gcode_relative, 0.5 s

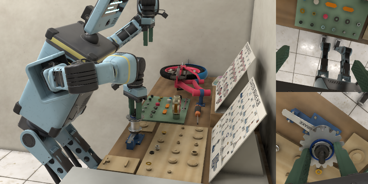R 392 -195 119, 0 0 -100, -74 68 0, 41. L 354 213 354, 0 0 -100, 0 -100 0, 110. Base. Camera 715 -1389 627, -24 92 -32, 97 25 -1

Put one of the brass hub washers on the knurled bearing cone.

T1 G91 G1 X-0.4 Y-0.3 Z17.1 A0.0 B0.0 C0.0 S51.6
